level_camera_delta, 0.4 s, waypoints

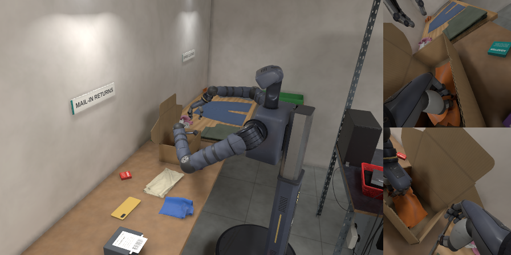R 48 729 1795, -2 100 0, -100 -2 8, 40, tips 15 19 124, 21 75 125, 4 74 125, -12 75 121, -27 76 110. L -35 883 1588, -1 100 -6, -9 -6 -99, 0, tips 14 -37 125, 21 -50 126, 4 -49 126, -13 -47 122, -28 -49 109. Base. Camera 1742, 1 41 91, 100 -3 0

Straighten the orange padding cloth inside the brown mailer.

R507493498487507502501t500500500i500500500m500501500r500500500l500500500 L473397498511448502500t505466484i498519491m501508495r500499500l500500500 B500500500
